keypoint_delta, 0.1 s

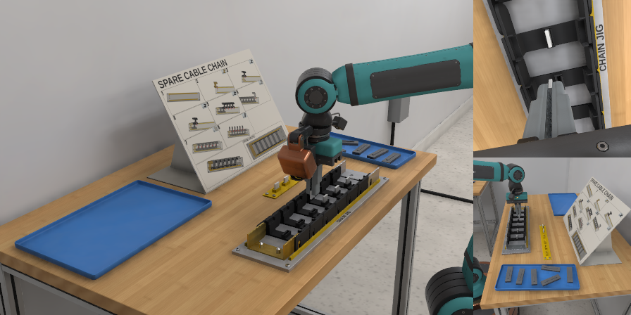R 159 585 1275, 0 100 2, 83 1 -56, 3. Camera 1504, -1 37 93, 100 2 0

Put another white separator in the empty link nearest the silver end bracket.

R501520489505500495497499499
